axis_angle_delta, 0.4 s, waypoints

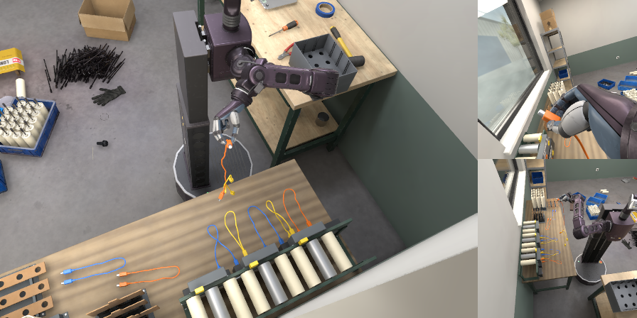R -96 -525 1402, -7 -85 -53, -100 9 0, 10, tips 12 28 104, 19 50 105, 5 50 105, -9 36 47, -18 36 43. Base. Camera -268 -1017 2232, 19 45 -87, 96 -26 8

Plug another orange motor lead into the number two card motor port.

position: 0.7 0.1 0.0; rotation: 0.98 -0.19 0.01 0.3; gripper: 0.0; thumb: 0.3 2.0 -0.7; index: -0.1 -0.8 -0.3; middle: -0.1 -1.0 -0.5; ring: 0.0 0.0 0.0; little: 0.0 0.0 0.0
base: 0.0 0.0 0.0
